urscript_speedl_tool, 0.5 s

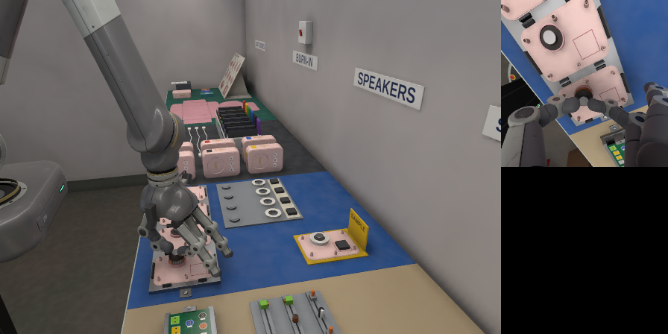R -173 466 585, 2 100 0, 95 -2 -32, 11, tips 0 -19 158, 30 109 169, 0 15 160, -30 108 169. Base. Camera 1307, -1 41 91, 100 2 0

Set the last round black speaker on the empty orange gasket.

speedl(in_tool([-0.003, 0.000, 0.017, 0.00, -0.01, 0.00]), a=5)
rq_move(255)
set_thumb([0.000, 0.000, 0.000])
set_index([0.000, 0.000, 0.000])
set_middle([0.000, 0.000, 0.000])
set_ring([0.000, 0.000, 0.000])
set_base([0.000, 0.000, 0.000])
